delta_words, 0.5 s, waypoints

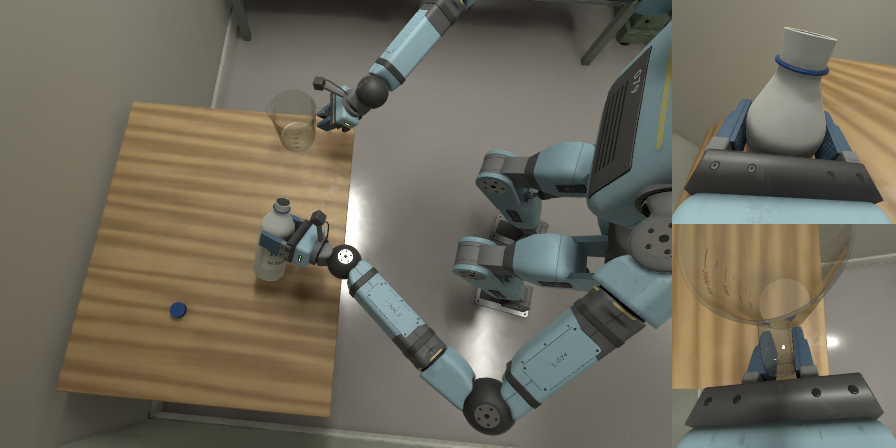R -34 996 601, -67 74 1, 1 0 100, 22. L -142 917 276, -90 0 43, 35 57 74, 73. Camera 1087, 0 95 30, 100 0 0

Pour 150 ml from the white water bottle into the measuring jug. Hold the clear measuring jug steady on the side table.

R right 0 close 8 L left 22 down 3 away 107 tipnear 13 cw 8 tipleft 7 close 8
